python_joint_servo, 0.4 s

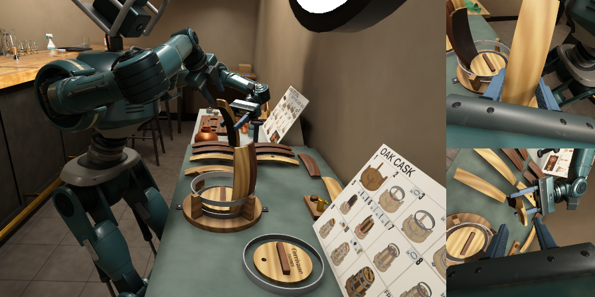R joints 105 17 -75 121 -91 66 -53, 310 115 333, 19 62 -76, 22 73 64, 46. L joints 74 78 -82 112 150 -72 92, 332 195 213, -27 -87 -42, -95 30 0, 50. Torso joints 380. Base. Camera 705 -790 531, -35 87 -36, 92 38 4
right.servo_j([1.834, 0.295, -1.308, 2.105, -1.589, 1.149, -0.916])
right.gripper.move(0.046)
left.servo_j([1.286, 1.361, -1.434, 1.962, 2.612, -1.252, 1.597])
left.gripper.move(0.050)
torso.move(0.380)
base.move(0.000, 0.000, 0.000)

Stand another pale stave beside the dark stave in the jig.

right.servo_j([1.794, 0.217, -1.377, 2.057, -1.687, 1.109, -0.890])
left.servo_j([1.287, 1.361, -1.433, 1.964, 2.612, -1.251, 1.599])
left.gripper.move(0.040)
